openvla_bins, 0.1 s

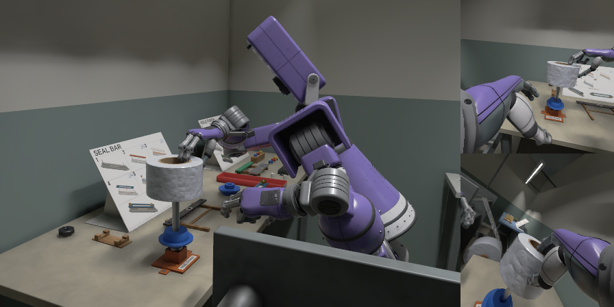R -108 32 1023, -38 90 -20, -56 -40 -72, 38, tips 15 18 124, 23 72 125, 6 71 125, -10 43 56. L 41 140 835, -23 55 80, 96 25 11, 81, tips 15 1 124, 24 -95 126, 6 -95 125, -10 -40 66. Base. Camera 533, 2 -97 -22

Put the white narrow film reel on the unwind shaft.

128 141 131 128 128 128 63 128 128 128 128 128 128 128 128 128 128 128 128 128 128 128 128 128 128 214 128 128 128 128 128 128 128 128 128 128 128 128 128 128 128
